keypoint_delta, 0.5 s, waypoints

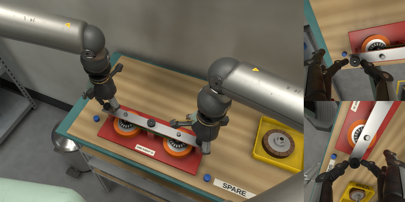R 122 713 357, -1 100 7, -10 -7 99, 29, tips 0 -24 145, 23 78 145, 0 23 147, -23 79 145. L -180 713 493, -6 100 4, 77 7 -63, 28, tips 0 24 145, 23 -78 145, 0 -22 147, -23 -82 144. Base. Camera 838, -3 82 58, 100 4 0

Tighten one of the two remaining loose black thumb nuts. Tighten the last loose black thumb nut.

R509500506532501520437500457t500497500i500523484m500503500r500523485 L502500510511500535486498426t500504500i500477485m500496500r500485490 B500500500
